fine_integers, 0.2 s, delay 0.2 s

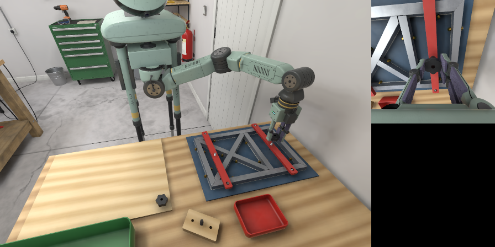R 685 410 935, 0 0 -100, 14 99 0, 33. Base. Camera 1090 -78 1428, -75 21 -63, 28 96 -2
68466,40974,93498,2214,31304,41,3284,0,0,0

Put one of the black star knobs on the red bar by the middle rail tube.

68473,40947,92132,2228,31301,33,0,3,4,0
